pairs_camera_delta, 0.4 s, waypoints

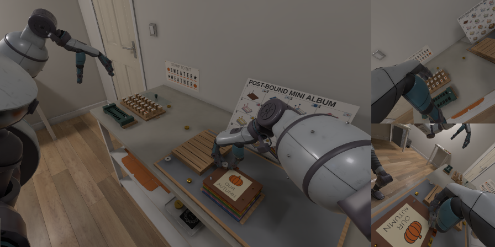R 145 142 649, 1 83 55, -80 -32 50, 14, tips 19 42 153, 35 76 154, 9 76 154. L -415 -220 841, 3 83 55, -76 38 -53, 119, tips 21 14 152, 30 -130 154, 6 -130 154. Base. Camera 1353, -3 -83 -55

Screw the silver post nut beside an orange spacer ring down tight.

R: position x=-2 y=+0 z=-1 rotation rx=+2.2 ry=+28.6 rz=+19.1 grip=-14 thumb thumb_x=+5 thumb_y=+21 thumb_z=-7 index index_x=-2 index_y=-9 index_z=-3 middle middle_x=+0 middle_y=-11 middle_z=-5 | L: position x=+0 y=+0 z=+1 rotation rx=+0.1 ry=+0.0 rz=+0.0 | base forward=+0 left=+0 turn_left=+0.0
